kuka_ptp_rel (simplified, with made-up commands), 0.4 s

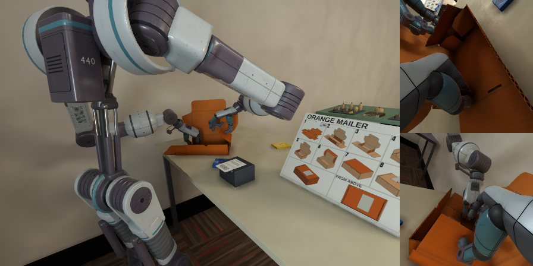R joints 58 36 -63 79 111 -73 -82, 624 -71 122, -8 25 -96, -31 91 27, 34, tips 23 20 139, 23 96 140, 8 55 93. L joints 24 34 -40 107 32 -54 -26, 596 106 23, 33 17 -93, -47 88 0, 0, tips 20 -46 152, 26 -63 152, 6 -63 154. Torso joints 568. Base. Camera -433 -581 481, 82 50 -29, 50 -86 -9

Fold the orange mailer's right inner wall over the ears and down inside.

R: PTP_REL {A1 3.44, A2 3.33, A3 1.26, A4 -2.80, A5 2.11, A6 -5.83, A7 -1.95}
R: GRIP(34.9)
L: PTP_REL {A1 -0.04, A2 0.00, A3 -0.03, A4 -0.14, A5 0.10, A6 0.10, A7 -0.06}
L: GRIP(0.5)
